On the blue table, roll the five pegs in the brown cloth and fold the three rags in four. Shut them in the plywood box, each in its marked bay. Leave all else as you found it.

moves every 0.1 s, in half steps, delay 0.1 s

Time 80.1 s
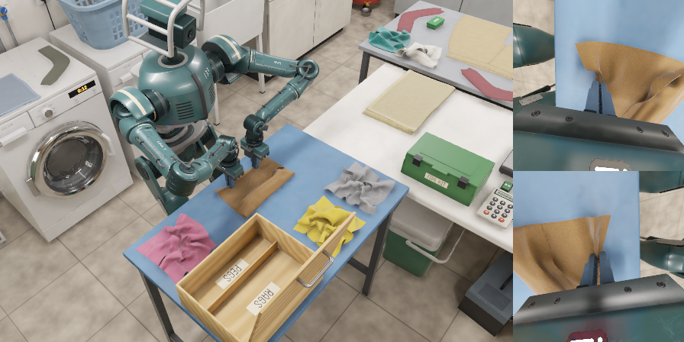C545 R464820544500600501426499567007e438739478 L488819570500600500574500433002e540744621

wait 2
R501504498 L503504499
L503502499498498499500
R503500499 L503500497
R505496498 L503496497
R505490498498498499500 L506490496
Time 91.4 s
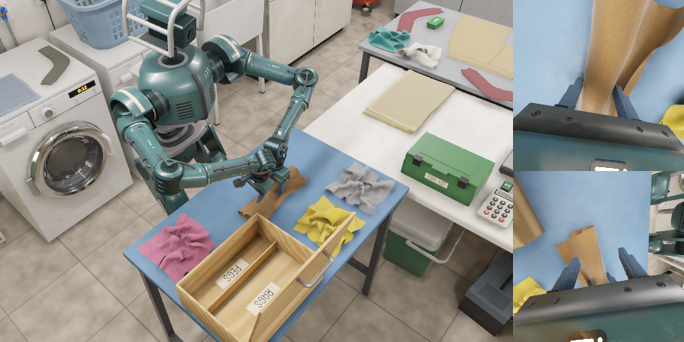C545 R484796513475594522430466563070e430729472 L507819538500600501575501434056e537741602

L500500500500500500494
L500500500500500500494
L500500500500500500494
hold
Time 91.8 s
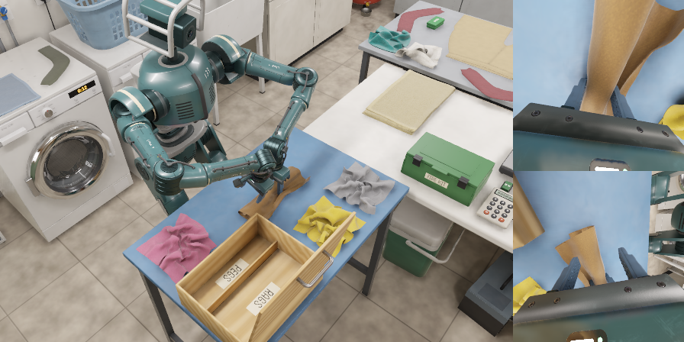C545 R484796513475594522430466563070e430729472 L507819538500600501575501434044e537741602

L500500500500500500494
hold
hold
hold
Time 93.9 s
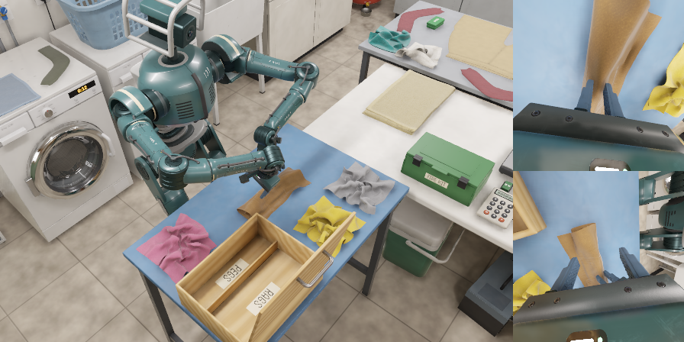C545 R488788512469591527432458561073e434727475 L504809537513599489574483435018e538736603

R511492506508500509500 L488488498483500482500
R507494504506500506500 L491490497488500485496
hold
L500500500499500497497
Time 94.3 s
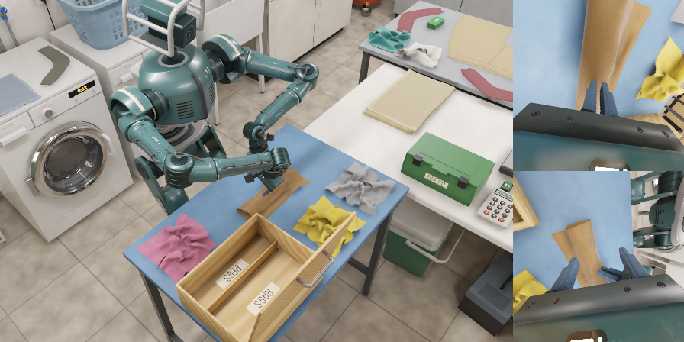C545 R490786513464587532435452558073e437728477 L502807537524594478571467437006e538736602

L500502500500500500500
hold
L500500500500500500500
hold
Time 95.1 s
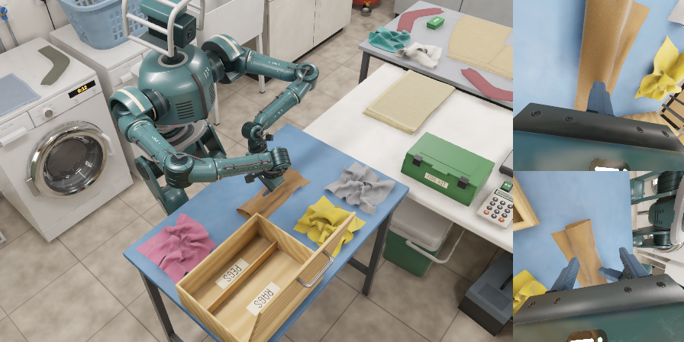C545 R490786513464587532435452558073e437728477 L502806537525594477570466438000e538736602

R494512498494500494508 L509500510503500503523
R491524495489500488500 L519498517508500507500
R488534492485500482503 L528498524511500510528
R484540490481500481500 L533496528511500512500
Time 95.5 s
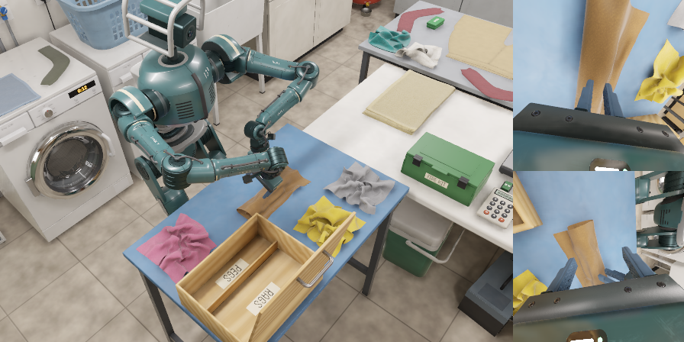C545 R489788513468590529433457560083e435728475 L504806539523595480571470437024e539735605

R484540490480500478500 L534498531510500514529
R484542490480500478500 L537500534513500513500
R484542490482500479504 L537502534513500513525
R484542492483500482500 L540508537511500510500
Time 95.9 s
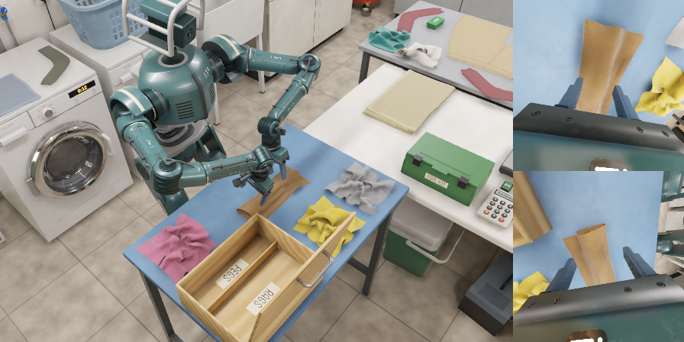C545 R486797511482597516427476565086e429728471 L511806545513598488574482435059e541733614

R483542494483500482500e479500488 L541512540509500510519
R483542494483500482500 L541516540509500510500
R485538495484500484500 L538516536508500509508
R487528495489500488500 L531512527506500506500e501492528
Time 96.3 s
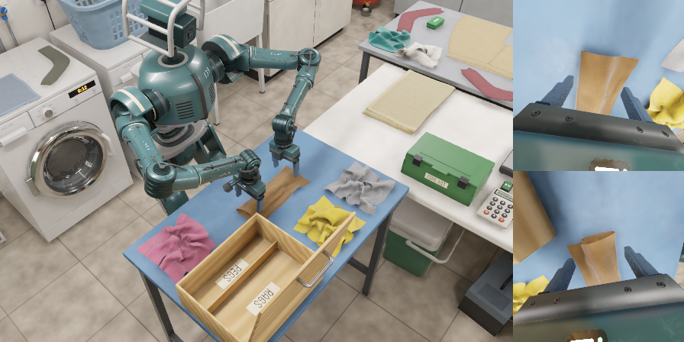C545 R482806509496600503425495566090e424729468 L519808553506600495575492434087e541733623

R492518497494500492503 L521508518e501494517
R496508499497500497500 L510502508502500501500
hold
R500500500 L500500500
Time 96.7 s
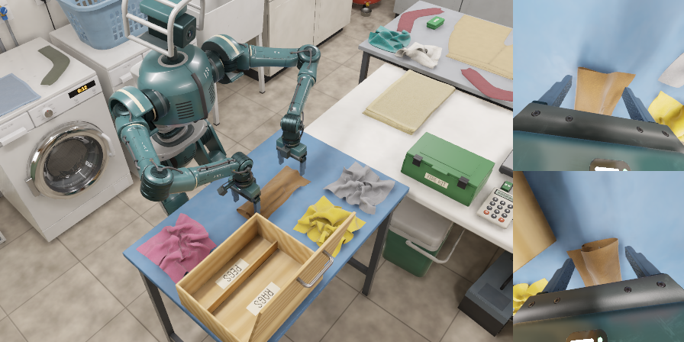C545 R480810509503600498425503566093e422730467 L524810557503600498575497434092e541733627

hold
hold
hold
R505500498500500500493 L501502496500500500494
R512502496500500500478 L505502491
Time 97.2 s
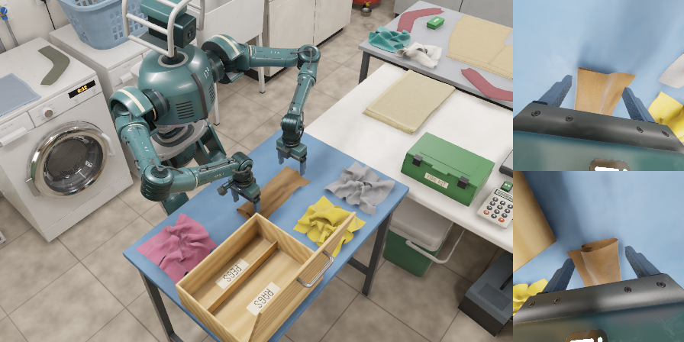C545 R480810509503600498425503566093e422730468 L524810557503600498575497434091e541733627

R521504494502500501500 L508504482501500503494
R528506493503500503475 L512504477
R533506490 L513506473503500503494
R535506489501502503475 L514506471
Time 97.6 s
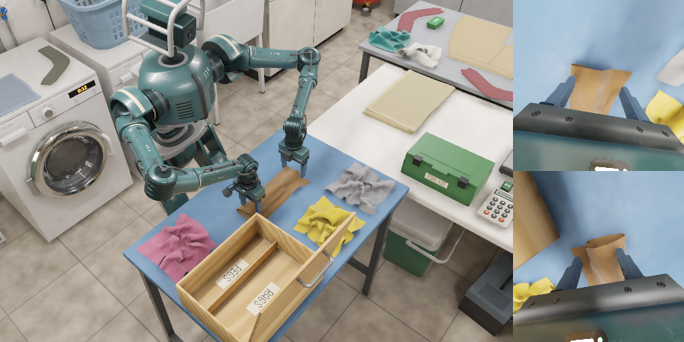C545 R485811507501600499425501566058e424731469 L526811553501600499575498434076e541733624

R535506489501502503500 L514506471501500503494
R535506489503500503482 L513508473501500503500
R530512491 L510512476501500503494
R523518493 L508518482502500501500
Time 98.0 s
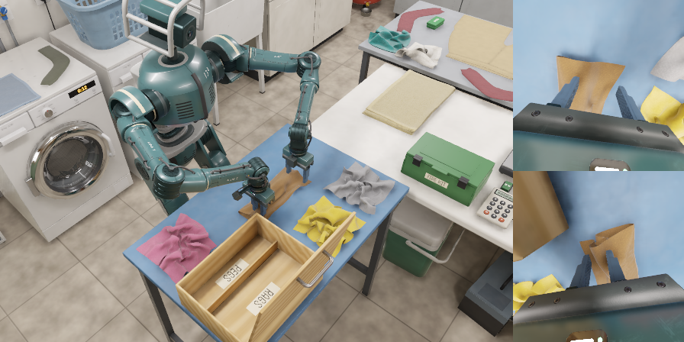C545 R492812505499600501426499567028e429733472 L529813548499600500575501433064e541734619

R512526496 L506524489502500501494
R505530498500500500500 L504530495
R501526498e505506504 L501526498500500500494
R500518500 L500518500e499504497
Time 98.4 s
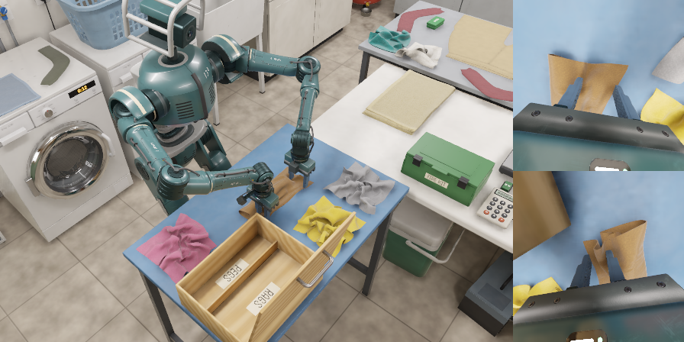C545 R495817504499600501426498567028e432736474 L530817545499600501575502434052e540737615

L499512502500500500494e500498500
hold
R502504501 L499510502498500499494
hold
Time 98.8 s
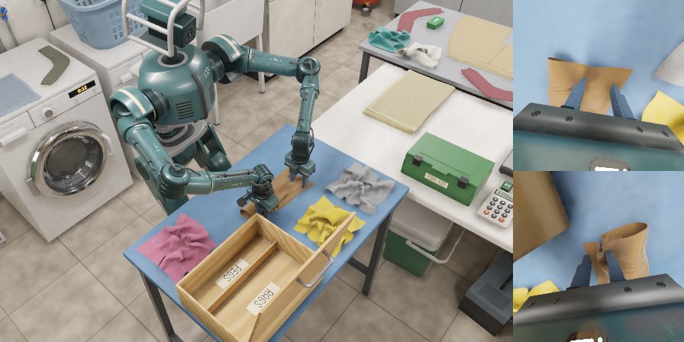C545 R495819504499600501426498567028e432736474 L530819546498600501575502433040e540737614

L500502500500500500494
hold
L500502500500500500497
hold
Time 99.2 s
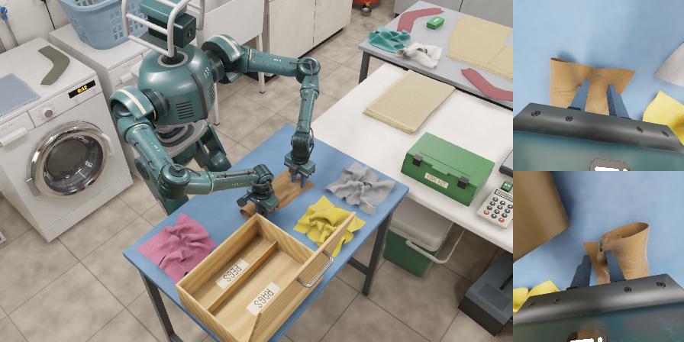C545 R495819504499600501426498567028e432736474 L529819546498600501574502433029e540738614

hold
L500504500
R499504502
hold
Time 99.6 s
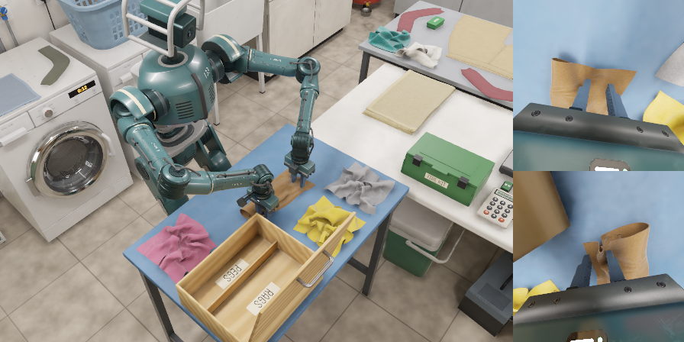C545 R495819504499600501426498567028e432736474 L529819546498600501574502433029e540738614

hold
L500506500
R499506502500500500495 L500506500500500500495
L499504502
R499504504500500500492 L499504502500500500494
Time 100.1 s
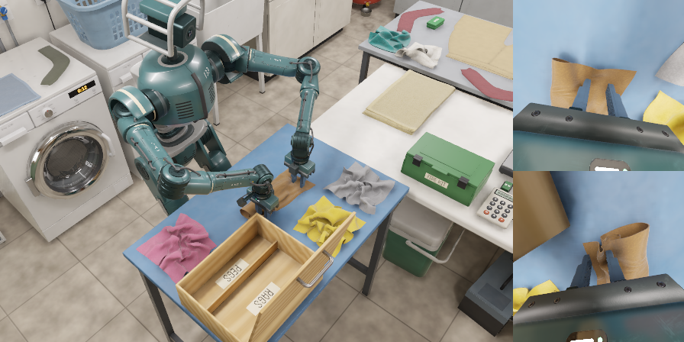C545 R495819504499600501426498567026e432736474 L529819546498600501574502433026e540738614

R499504504 L499504502
R497504503500500500494 L497504503499500497494
L497506503
R497504501500500500497 L499506504500500500496
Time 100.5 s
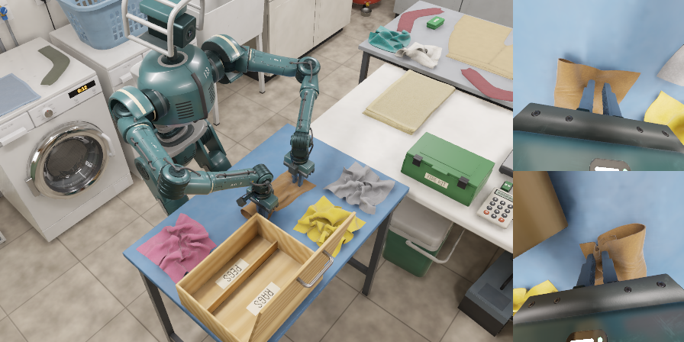C545 R494819505499600501425498567012e432736474 L529819546499600501574502433014e540738615

R497504503 L497504503
R497506503500502500497 L499504504500500500497
L497506503
R497504501 L499506504500500500497
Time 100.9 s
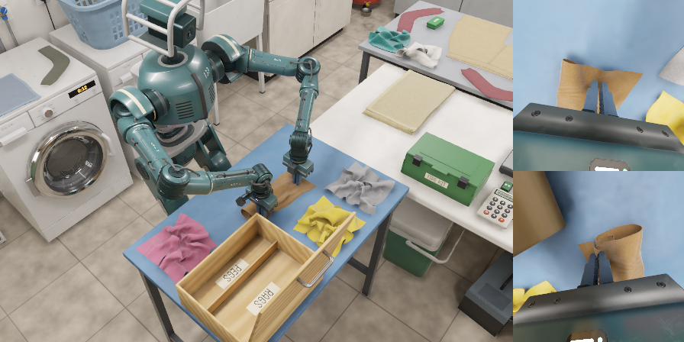C545 R494819506499600501426498567003e432736474 L528819547499600501574502433004e540738615

R495504502 L497504503
L499506504
R497506501
L499504502
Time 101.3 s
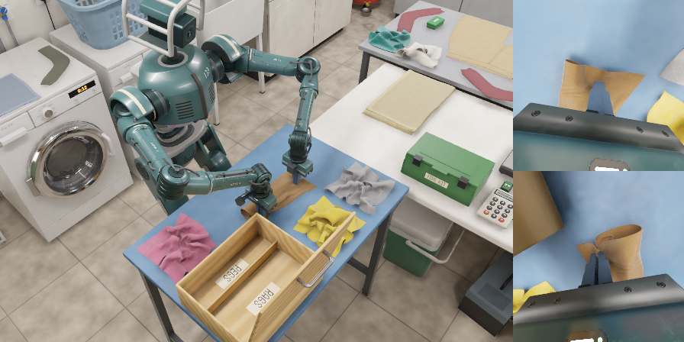C545 R493819506499600501426498567003e432736474 L528819547499600501574502433000e540738616

hold
L499506502
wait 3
R497504501
hold
hold
L502500501500500500506
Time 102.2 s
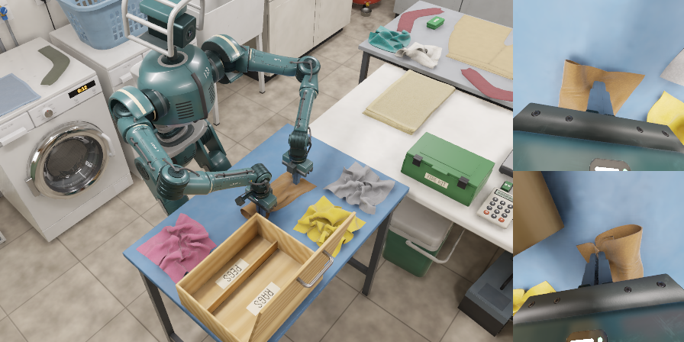C545 R493819506499600501426499567003e432736474 L528819547499600501574502433000e540738616

L504498501500500500510
L509498499
L511496498500498500508
L514496496
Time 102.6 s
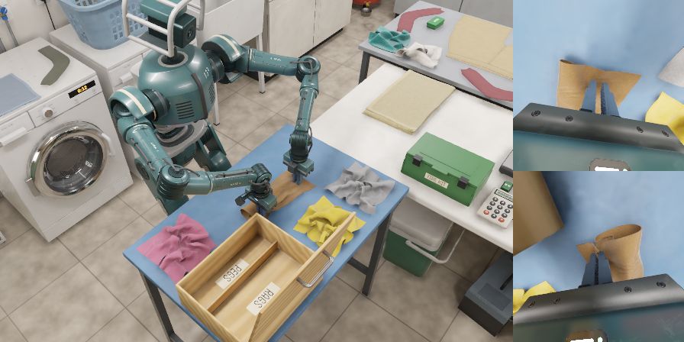C545 R493819506499600501426498567003e432736474 L529819547499600501574502433014e540738616

L516498497502500501507
L516502497
L511504498
L507508498
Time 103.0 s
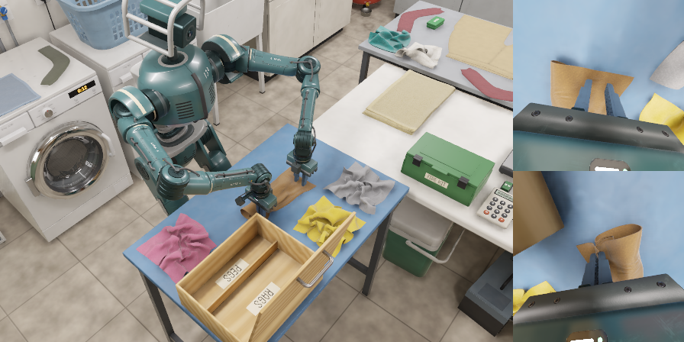C545 R493819506499600501426498567003e432736474 L532819546498600502575502433025e540737615

L504510499
hold
L502506501500498500500
hold
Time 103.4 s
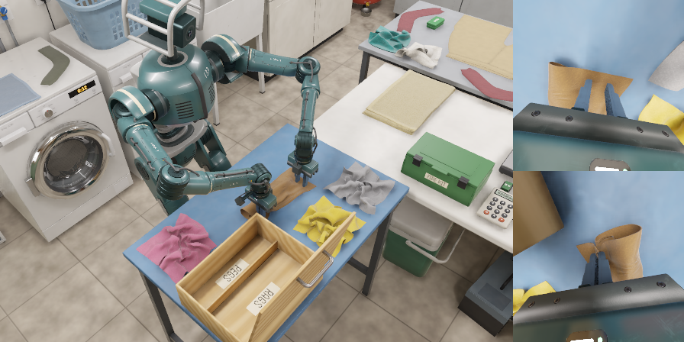C545 R493819506499600501426499567003e432736474 L532819546498600502574503433025e540738615

hold
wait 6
L502508501500500500494
hold
L499506502
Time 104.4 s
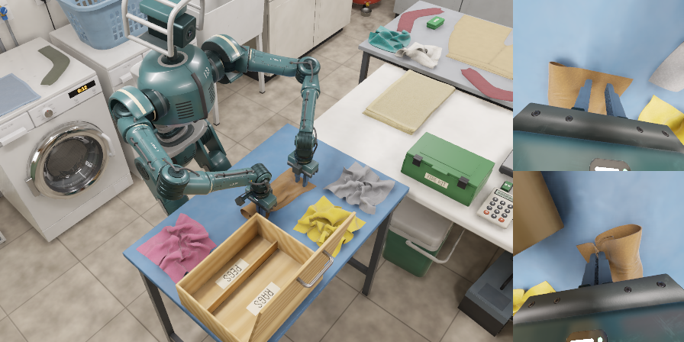C545 R493819506499600501426499567003e432736474 L532819546498600502575503434024e540738615

hold
L502508501498500499497
L501506503
L501506503500500500495
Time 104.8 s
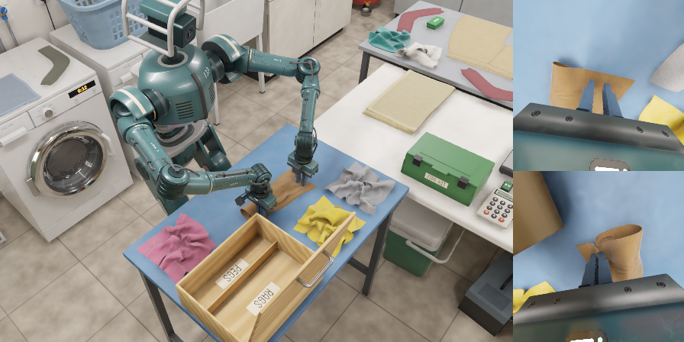C545 R493819506499600501426498567003e432736474 L532819546498600502575503434017e540738615

hold
L500508500501500498497
L499508502
L499506502500500500497
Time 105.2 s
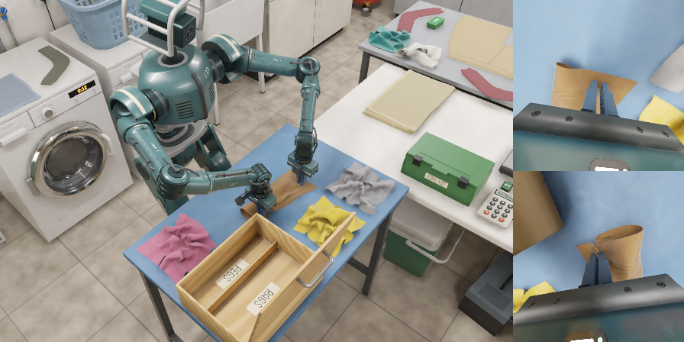C545 R493819506499600501426498567003e432736474 L532819547498600502575503434008e540738615

hold
L501506503498500499507
hold
L499508502
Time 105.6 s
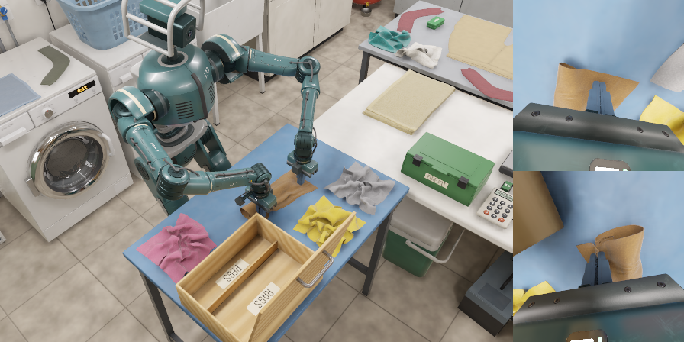C545 R493819506499600501426498567003e432736474 L532819547498600502575503434004e540738616

hold
L499508502502500501497
hold
hold
L499506502
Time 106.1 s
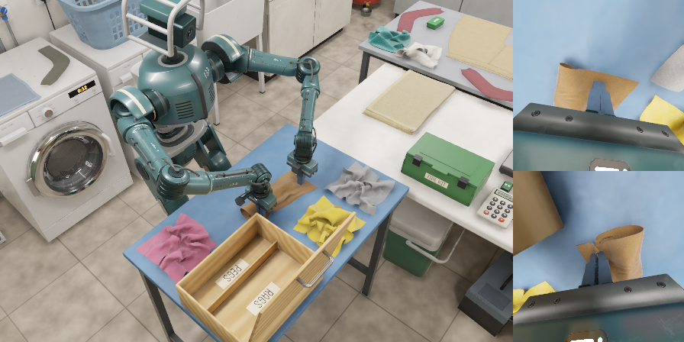C545 R493819506499600501426498567003e432736474 L532819547498600502575503434000e540738616

hold
L501508503
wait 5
L499506502
hold
hold
L501504503
L501500503
L501494503
L500490500500500500510
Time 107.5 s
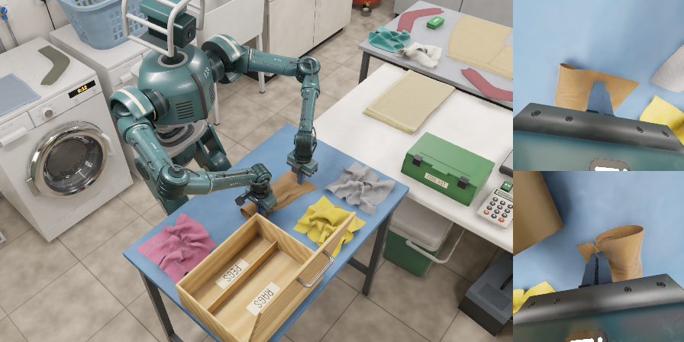C545 R493819506499600501426498567003e432736474 L532819547498600502575503434000e540738616

L503488497500500500506
L508488494500500500510
L514492490
L518496485499500497517
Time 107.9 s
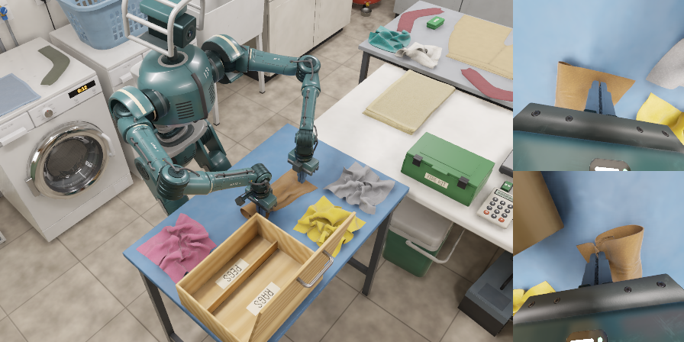C545 R493819506499600501426498567003e432736474 L533817547498600502575503434006e541737616

L523500482
L525500483498500499508
L524502485
L522502484
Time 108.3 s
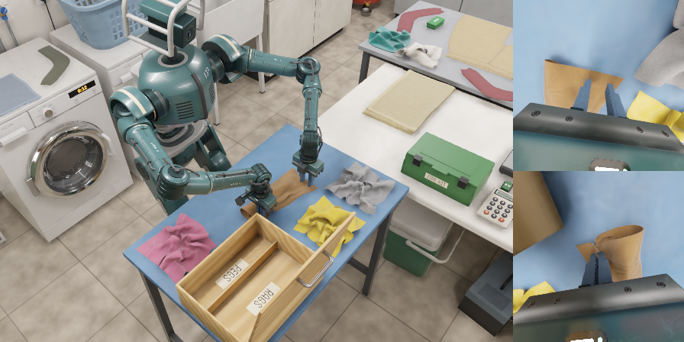C545 R493819506499600501426498567003e432736474 L538816543499600501575502434027e540737614

L515506486
L509510492501500498500
L505514498
L503514499500500500503
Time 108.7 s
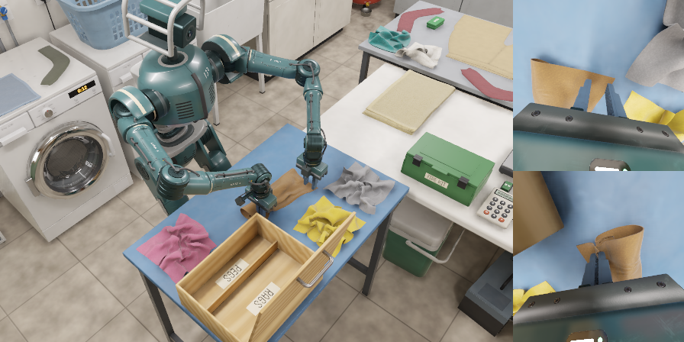C545 R493819506499600501426498567003e432736474 L540818541499600501575502434027e540738611

L500512500
L500510500
hold
L500504500500500500497
hold
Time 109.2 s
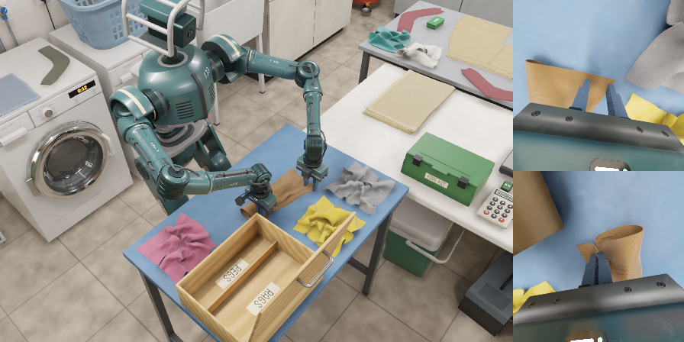C545 R493819506499600501426498567003e432736474 L541820541499600501575501434030e539739611

L500504500500500500490
hold
L499504502500500500510
hold
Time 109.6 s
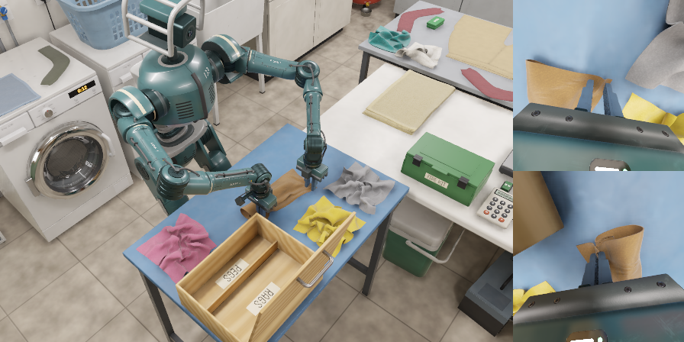C545 R493819506499600501426498567003e432736474 L541820541499600501575501434019e539739611

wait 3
L499506502
hold
L499508502
hold
hold
L499508502502500501494
L499508504
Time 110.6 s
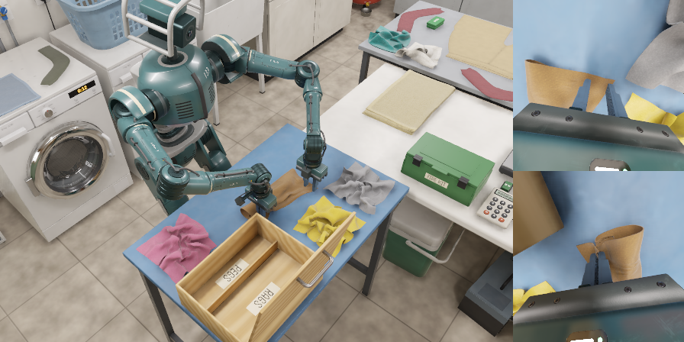C545 R493819506499600501426499567003e432736474 L541820541500600500575501434029e540739611

L496508505502500501494
hold
L496508505501500503495
L496508507
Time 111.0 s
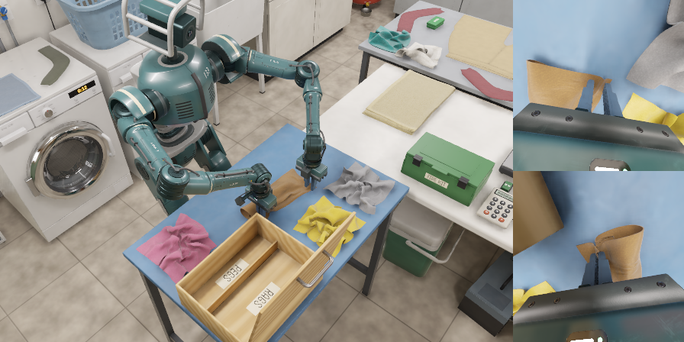C545 R493819506499600501426498567003e432736474 L540820541500600501575501434018e540739611

L496508507502500501496
L496508507
L494508506500500500497
hold
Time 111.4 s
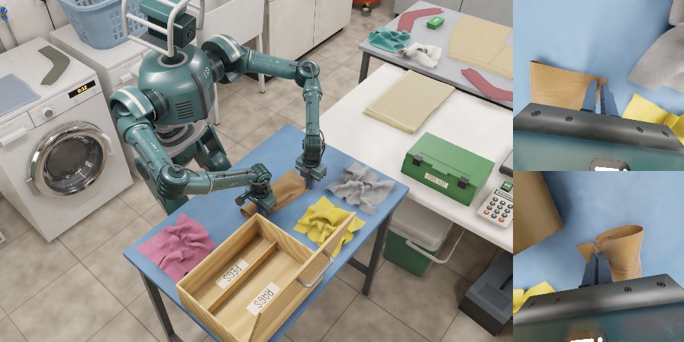C545 R493819506499600501426498567003e432736474 L540820541500600501575501433009e540739612

L496508507501500503495
L496508507
hold
hold
